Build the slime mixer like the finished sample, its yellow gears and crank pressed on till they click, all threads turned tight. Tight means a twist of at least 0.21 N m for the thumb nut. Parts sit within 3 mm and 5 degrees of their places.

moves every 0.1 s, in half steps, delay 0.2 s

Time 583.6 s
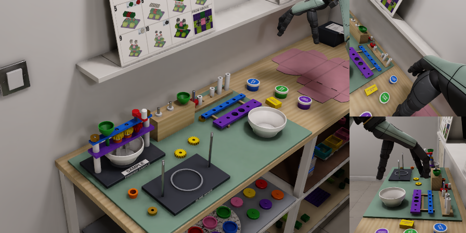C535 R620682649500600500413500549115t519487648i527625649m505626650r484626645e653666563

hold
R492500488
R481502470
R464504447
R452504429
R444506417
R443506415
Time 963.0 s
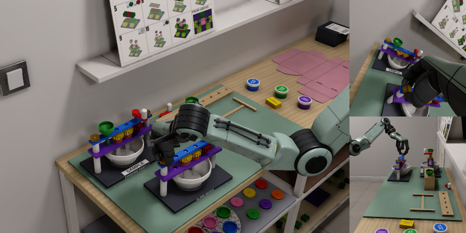C535 R497709500497600507466492594015t510539647i531569649m509576651r487550568e591688484

hold
R500500500500500500500t521529489m498477489
hold
Rt523529489
hold
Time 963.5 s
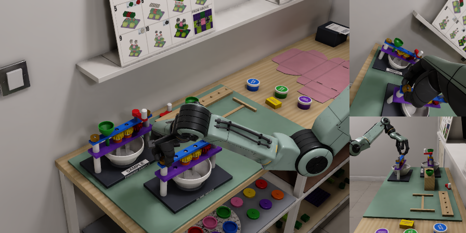C535 R497709500496600507464492593015t511539647i532569649m508576651r487552567e591689484

Rt517523493i497491497m499482492
Rt492505498i499498499m500494498
Rt488494501i501502500m501501500
Rt489494501i501502500m501502500
Rt489495500i501503500
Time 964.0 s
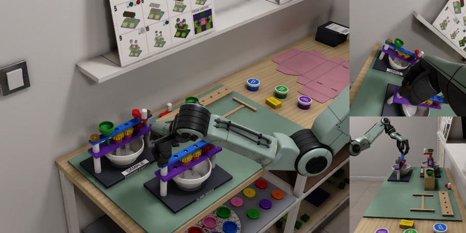C535 R496709500496600507465492593010t528542647i530568649m508576651r487552567e591688484

Rt490499499m500501500
R503500501t492497499i500504500m500502500
Rt496494500i500510501m499506499r500498503
Rt502489501i500515501m499508499r500497507
Rt506492501i499513501m500506499r500497508
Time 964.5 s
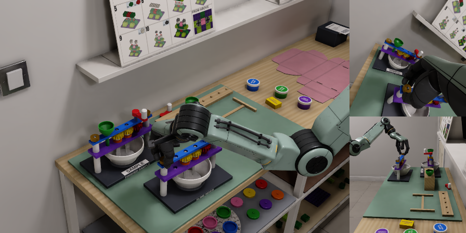C535 R497709500496600507466492594023t512535647i532573649m509580651r487552568e591688484

Rt506496501i499506500m500502500r500498507
Ri499500500r500499505
R500498500t502501500m500499500
R502492503500502500500r500500502
R505484504499504498500
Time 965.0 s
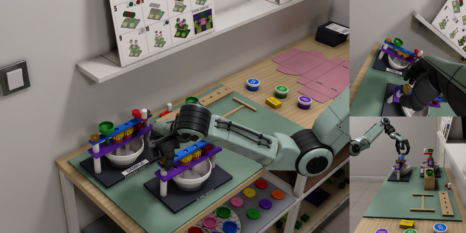C535 R497709500497600507466492594041t518526648i531586650m508586650r487548578e591688484

R502478503t501500500
R500476504
R494474520
R489472543501498502500
R489480569501500502500
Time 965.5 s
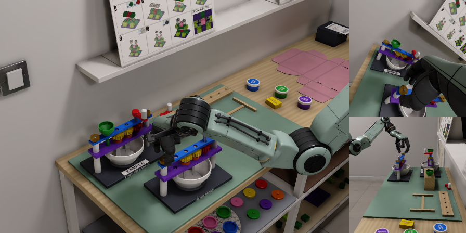C535 R497705501497600507467493594040t519527648i531585650m508586650r487548579e589687484

R493492590502506503500
R501502599500516504500
R510512601497524507500
R515518597498528508500
R516522596500526507500
